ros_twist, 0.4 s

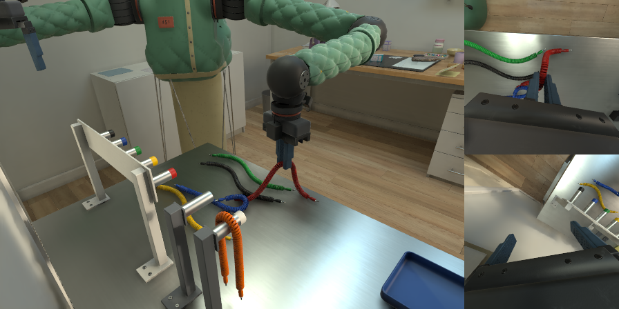R 796 -236 367, 0 0 -100, 0 100 0, 110. L 808 349 107, 0 0 -100, 82 57 0, 11. Camera 1420 258 479, -87 -5 -49, -2 100 -6

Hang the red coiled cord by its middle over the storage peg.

right_twist: {linear: {x: 0.000, y: 0.000, z: 0.000}, angular: {x: 0.00, y: 0.00, z: 0.00}}
right_gripper: {position: 0.110}
left_twist: {linear: {x: 0.009, y: -0.006, z: 0.153}, angular: {x: 0.01, y: 0.00, z: -0.68}}
left_gripper: {position: 0.000}
